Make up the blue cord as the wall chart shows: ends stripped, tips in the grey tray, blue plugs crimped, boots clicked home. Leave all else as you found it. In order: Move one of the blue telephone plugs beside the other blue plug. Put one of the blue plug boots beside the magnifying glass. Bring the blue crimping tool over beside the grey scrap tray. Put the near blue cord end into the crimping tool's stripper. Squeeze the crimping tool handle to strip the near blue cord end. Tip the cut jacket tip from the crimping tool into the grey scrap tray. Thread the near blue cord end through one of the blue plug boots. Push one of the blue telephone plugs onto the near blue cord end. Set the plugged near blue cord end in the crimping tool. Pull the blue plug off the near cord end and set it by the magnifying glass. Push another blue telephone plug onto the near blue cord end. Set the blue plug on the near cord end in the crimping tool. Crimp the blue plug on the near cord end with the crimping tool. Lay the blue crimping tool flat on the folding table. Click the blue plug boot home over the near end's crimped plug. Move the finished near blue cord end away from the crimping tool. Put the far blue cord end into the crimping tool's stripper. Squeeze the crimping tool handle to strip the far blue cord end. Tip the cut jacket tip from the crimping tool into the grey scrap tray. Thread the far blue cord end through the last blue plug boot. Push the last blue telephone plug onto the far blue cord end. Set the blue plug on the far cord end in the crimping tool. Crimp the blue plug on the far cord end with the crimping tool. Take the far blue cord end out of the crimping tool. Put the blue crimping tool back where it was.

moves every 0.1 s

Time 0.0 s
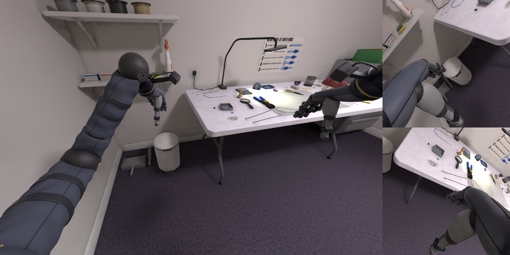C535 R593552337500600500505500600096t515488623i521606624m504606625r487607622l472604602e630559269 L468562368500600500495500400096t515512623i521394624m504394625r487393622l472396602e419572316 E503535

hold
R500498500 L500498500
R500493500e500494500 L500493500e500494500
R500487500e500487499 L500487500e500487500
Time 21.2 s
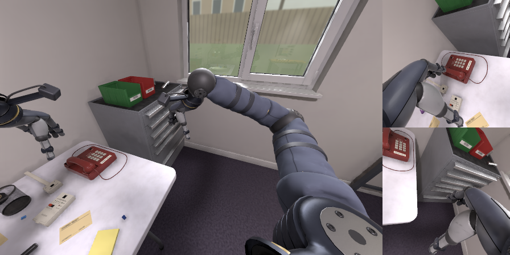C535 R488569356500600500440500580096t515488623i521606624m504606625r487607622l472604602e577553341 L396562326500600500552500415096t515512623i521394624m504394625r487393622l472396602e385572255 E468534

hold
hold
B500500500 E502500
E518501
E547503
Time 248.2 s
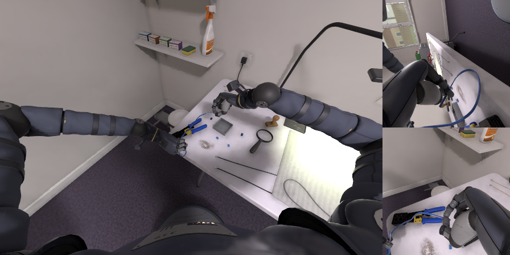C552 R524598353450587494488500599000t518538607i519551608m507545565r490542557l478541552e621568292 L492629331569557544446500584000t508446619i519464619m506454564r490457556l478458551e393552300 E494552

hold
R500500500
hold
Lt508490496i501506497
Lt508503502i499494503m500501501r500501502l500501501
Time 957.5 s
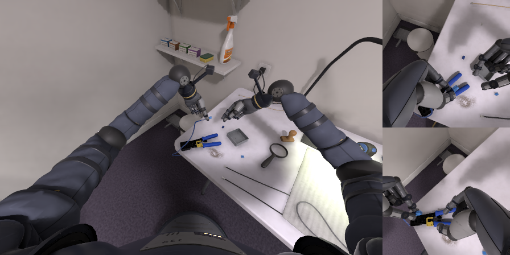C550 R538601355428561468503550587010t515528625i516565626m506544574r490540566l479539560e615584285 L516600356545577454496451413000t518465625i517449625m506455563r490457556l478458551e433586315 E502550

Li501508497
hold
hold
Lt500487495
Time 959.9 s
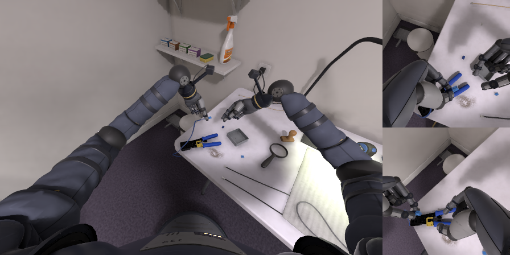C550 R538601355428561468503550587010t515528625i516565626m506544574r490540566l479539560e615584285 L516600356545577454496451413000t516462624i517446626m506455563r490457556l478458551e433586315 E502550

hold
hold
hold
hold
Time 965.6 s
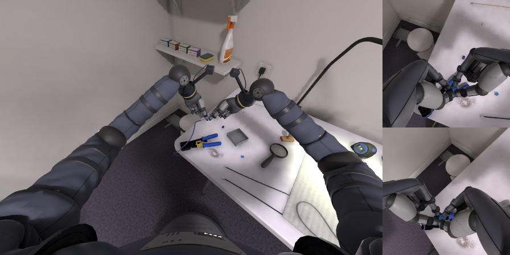C550 R522600356428563470507550586000t515536624i516554625m507544566r490542558l478541553e607586292 L516600356545577454496451413000t517463624i518447626m506455563r490457556l478458551e433586315 E502550

Rm500501498r499501498 Li502516494
Rt500508498i501491497m500501498 Lt501483494i502518493
Rt500507498i501493497l500501499 Li502519492
hold
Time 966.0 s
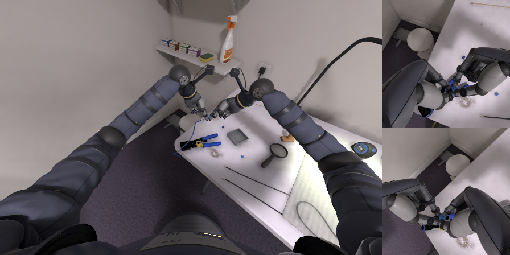C550 R522600356428563470507550586000t515536624i516554625m507545564r490543557l478542552e607586292 L516600356545577454496451413000t517463624i518447626m506455563r490457556l478458551e433586315 E502550

Lt501482493
Rt501509497i502492497m500500499r500500499
Rt501511497i502490497
Rt501513496i502488496 L502499499500500499500
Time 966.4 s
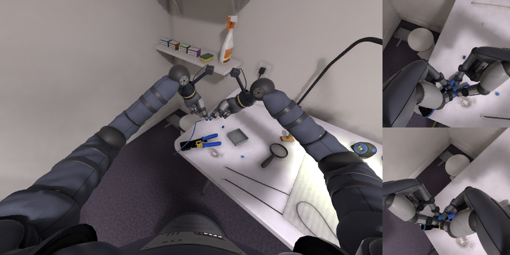C550 R523600356428563470508550586000t515536624i517554625m507545563r490543556l478542551e607586292 L516600356545577455496451413000t517463624i520448626m506455563r490457556l478458551e432586315 E502550

Rt501515495i502486495
R499500499t502516494i503485493
R500500499i503486494
Rt502513495i502487494
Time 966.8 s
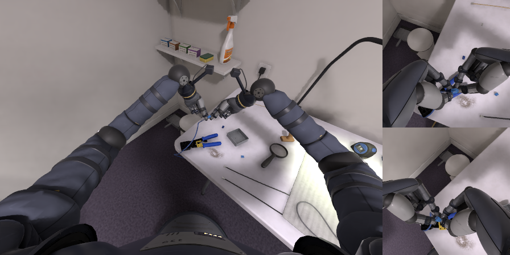C550 R523600356428563470507550586000t513543622i519548623m507545563r490543556l478542551e607586292 L516600356545577455496451413000t513462624i521448626m506455563r490457556l478458551e432586315 E502550

Lt506482493
Rt502496502i498504502m499499511r500498510l501497508
R500500500t503499502i499502502 L500500500t509483494i499518492
hold
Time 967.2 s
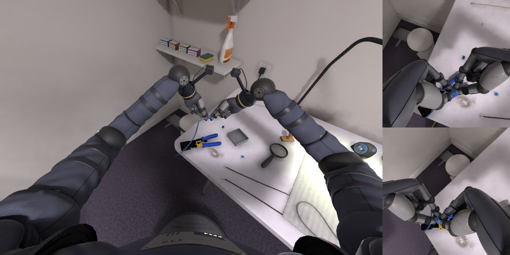C550 R523600356428563470507550586000t512540624i517552626m506544573r490541565l479539559e607586292 L516600356545577454496451413000t512462624i519448626m506455563r490457556l478458551e433586315 E502550

Rt503503501r500500502
Rt504503499i501495498 Lt510482494i501517493
Rt504510497i502487496m501500498r500500498l500501498
Rt505516494i503482493m501500497r500500497l501500497
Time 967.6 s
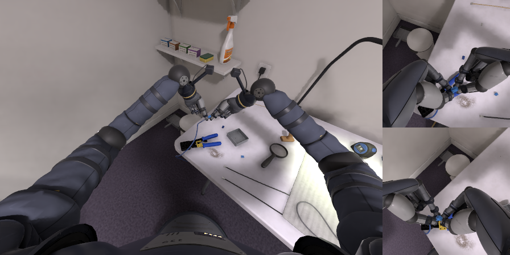C550 R523600356428563470507550586000t513543623i517549625m506544573r490541565l478539558e607586292 L516600356546576454496451413000t516463624i517447626m506455563r490457556l478458551e432586315 E502550

Rt504514495i503485494m500500497r500500497l501501497
Rt504509497i502488496m500500497r500500497l501501498
R500499499t505511497i502488495m500500497r500500497l501500498
R500499498t506512496i502487494m500500497r500500497l500500498
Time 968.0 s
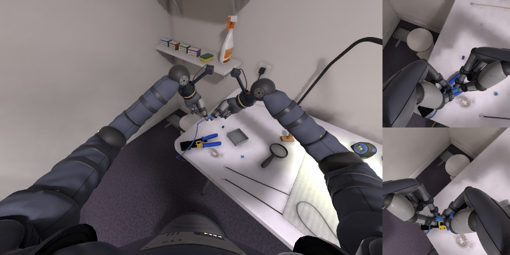C550 R523600356428563470507550586000t510546623i519548625m506544569r490541561l479540555e607586292 L516600356546576454496451413000t516464625i517448626m506455563r490457556l478458551e432586315 E502550

Rt506514495i502484493m500500497r500500497l500500498
Rm500500497r500501497l500500498
Rt507513495i501483492m500500497r500501497l500501498
Rt508514495m500500497
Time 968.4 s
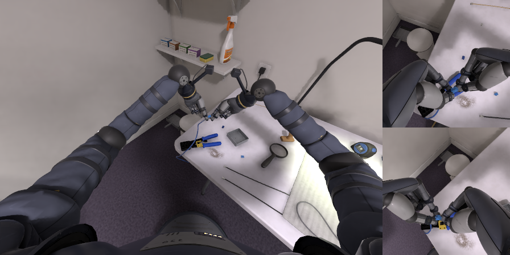C550 R523600355428563470507550586000t508547622i518546624m506544565r490541557l478541552e607586292 L516600356546576454496451413000t516464625i517448626m506455563r490457556l478458551e432586315 E502550

Rm500500499r500501500l500501500
Rt507496502i499505501r500501500
Rm500500504r500500503l501499503 Li502516494
Rt508512496i501488495m500499506r500499504l501499504
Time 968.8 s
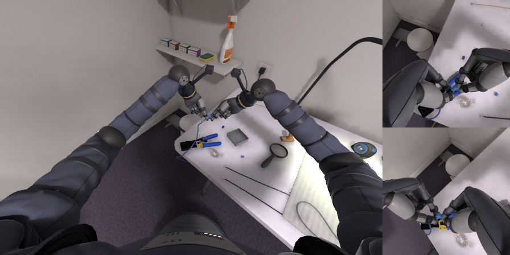C550 R523600355428563470507550586000t508545623i518549625m506544567r490542559l479540554e607586292 L516600356546576455496451413000t517464625i516448626m506455563r490457556l478458551e432586315 E502550

Rt508515494i502484493m500500501r500500501l500500501
Rt507514495m500500497r500501498l500501498
Rt505494503i496506502m500500498r500500499l500500499 Lt500482493
Rt507510496i500489495
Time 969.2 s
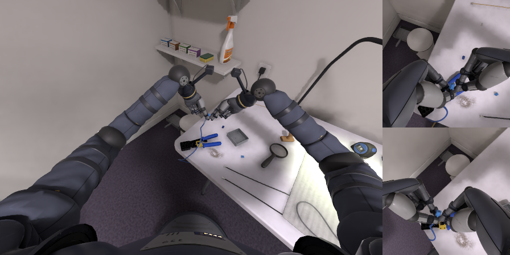C550 R523600355428563470507550586000t508547623i519546624m506544566r490542559l478540554e607586292 L516600356545577454496451413000t522462625i517449625m506455563r490457556l478458551e432586315 E502550

Rt508511496i501490495m500500499r500500499l500500499
Rt506495502i498505502m500500501r499500500l501500500 Lt498482493
Rt507495502m500500504r500499503l501499503
Rm500499505r500499505l500499504 Lt497482493
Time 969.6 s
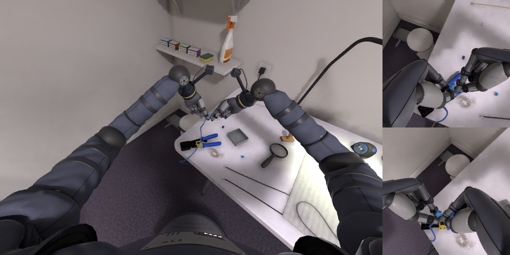C550 R523600355428563470507550586000t507546623i518545624m506544569r490541561l479540555e607586292 L516600356545577454496451413000t521463625i517448626m506455563r490457556l478458551e433586315 E502550

Rm500500505r500499505l500499504
Rl500500503 Lt496481493
Rm500500502r500500502
hold
